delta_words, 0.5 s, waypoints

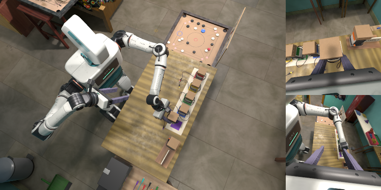R -185 958 334, 60 71 37, 73 -30 -61, 80. L 100 1300 270, 46 86 -24, -47 0 -88, 51. Base. Camera 1416, -7 95 32, 100 7 0

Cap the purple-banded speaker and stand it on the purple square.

R right 0 L right 34 down 59 near 17 tipaway 0 close 10 B500500500
